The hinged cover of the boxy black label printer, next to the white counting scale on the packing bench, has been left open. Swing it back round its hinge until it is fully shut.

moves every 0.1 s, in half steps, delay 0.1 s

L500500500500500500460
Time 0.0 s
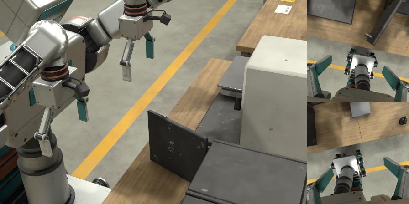C533 R439655449500600500458500409144e395616382 L483647521500600500458500409144e506607598

L513504493496502499460
L534510480489504497460
L555526470480508494500
L574542466475510492460
L581558465470512490460
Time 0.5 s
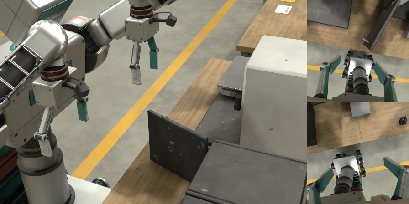C533 R439655449500600500458500409144e395616382 L489650517502600492455494411104e507610599

L583568465467512487460
L579576463466514489460
L574582460465514487460
L561582453466512489460
L544576448469512489460
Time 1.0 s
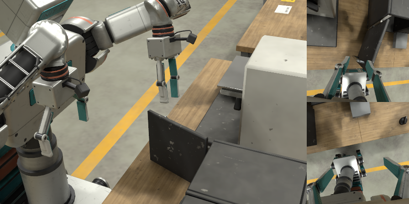C533 R439655449500600500458500409144e395617382 L507666509508594468445477419040e514628608

L524562445473510490473
L507546448479508493500
L499528462484506496500
hold
hold
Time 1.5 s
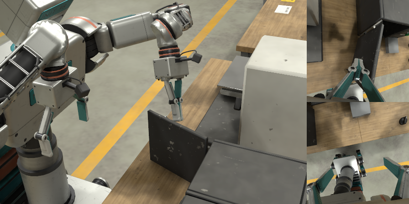C533 R439655449500600500458500409144e395616382 L511677499510587452439467428000e517642610

hold
L497500497
L483502486
L466500472500498497500
L450500451
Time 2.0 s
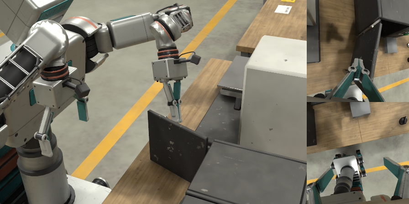C533 R439655449500600500458500409144e395616382 L509677497510587451438467429000e517643610

L441500432
L442502419501500499500e507488400
L448500411
L460500404500500497500
L472500401
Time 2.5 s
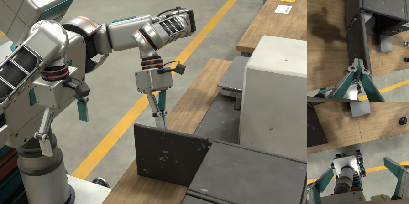C533 R439655449500600500458500409144e395616382 L498677482512587452439469427000e518640592

L486500398
L497500395500500497500
L514500395
L527500397
L541498402
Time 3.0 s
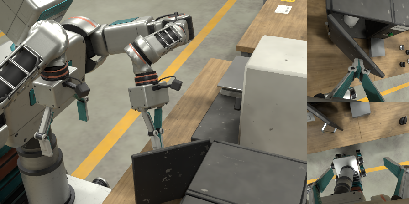C533 R439655449500600500458500409144e395616382 L497677460514587453439471427000e515637570

L551498409499500496500e477508429
L558500422
L557500435
L554500452
L547500465
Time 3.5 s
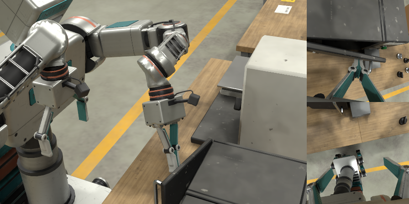C533 R439655449500600500458500409144e395616382 L508677442515587453438472427000e510637555

L538500476
L528502483
L524500487
L521502487499500496500
hold
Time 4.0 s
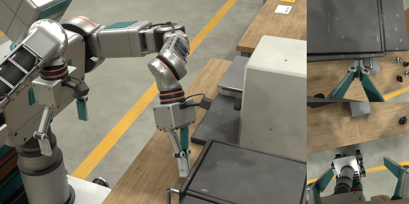C533 R439655449500600500458500409144e395616382 L513677438515587454438471427000e508637551

hold
hold
L501494510
L484482530
L466454554
L451424566499500499540
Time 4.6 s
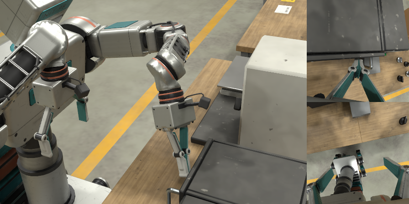C533 R439655448500600500458500409144e395616382 L513676440516587453438472427000e509637553

L448402561500500500540
L456398550501500501540e493442530
L467408538501500501540
L476426530501500501540
L484454516501500501540
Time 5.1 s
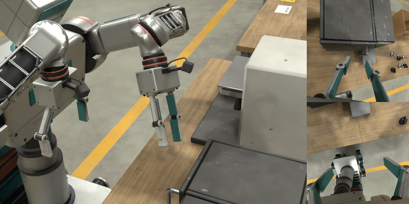C533 R439655449500600500458500409144e395617382 L503657452517586452438472427049e509625562

L492480506501500501540
L499496501500500500540
L501500501500500500540
L500498500500500500529
hold
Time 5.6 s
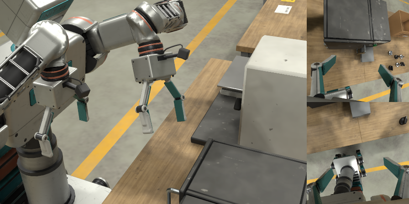C533 R439655449500600500458500409144e395617382 L501651454516587453438472427140e508622563

hold
hold
hold
hold
hold
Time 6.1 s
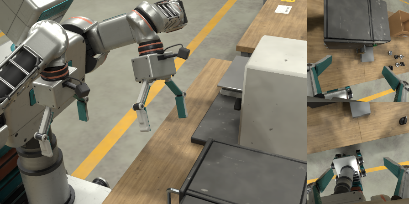C533 R439655449500600500458500409144e395616382 L501651454516587453438472427144e508621563

hold
hold
hold
hold
hold
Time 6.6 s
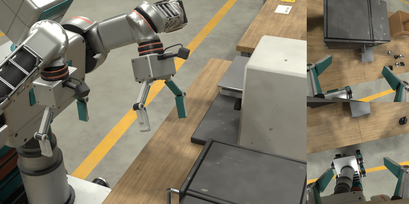C533 R439655449500600500458500409144e395616382 L501651454516587453438472427144e508621563

hold
hold
hold
hold
hold
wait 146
done
